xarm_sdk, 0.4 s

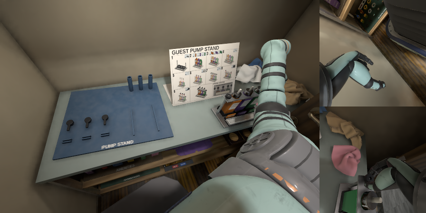R 227 -783 980, 2 0 -100, -78 -63 -1, 20, tips 12 22 104, 20 54 105, 5 55 104. L 24 326 527, -48 23 -84, -86 5 50, 39, tips 13 -4 104, 12 -75 105, 6 -36 62. Base. Head -31 46. Camera 110 -44 1391, 52 -36 -78, -52 -85 5
right.set_servo_cartesian([226.8, -783.4, 980.4, -179.2, -0.4, -51.1])
right.set_gripper_position(207)
right.move_thumb(12.3, 22.2, 103.9)
right.move_index(19.9, 54.2, 104.7)
right.move_middle(5.2, 54.7, 104.5)
left.set_servo_cartesian([24.5, 325.5, 526.6, 149.1, 10.3, -99.1])
left.set_gripper_position(412)
left.move_thumb(13.1, -4.0, 104.1)
left.move_index(12.3, -75.1, 105.2)
left.move_middle(5.5, -36.3, 62.1)
base.move(0.0, 0.0, 0.0)
head.move(-31.4, 46.0)

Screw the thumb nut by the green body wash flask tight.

right.set_servo_cartesian([226.9, -782.3, 980.2, -179.8, 0.2, -68.6])
right.set_gripper_position(47)
right.move_thumb(14.1, 36.5, 99.9)
right.move_index(19.3, 47.8, 103.1)
right.move_middle(5.3, 49.6, 102.4)
left.set_servo_cartesian([24.4, 325.5, 526.7, 149.2, 10.3, -99.1])
left.set_gripper_position(414)
left.move_thumb(13.0, -4.1, 104.1)
left.move_index(12.3, -75.2, 105.2)
